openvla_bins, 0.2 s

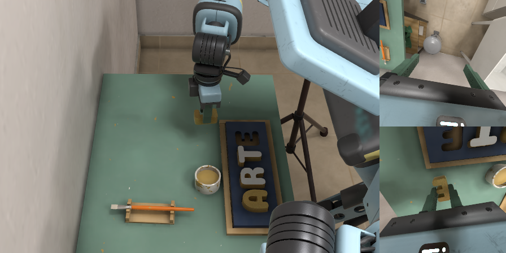R 41 -33 1309, -2 67 74, 13 73 -67, 28. L 111 265 691, -2 68 73, 2 73 -68, 110. Base. Camera 1016, 2 -68 -73

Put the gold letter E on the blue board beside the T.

161 136 122 128 136 136 61 128 128 128 128 128 128 255 128 128 128
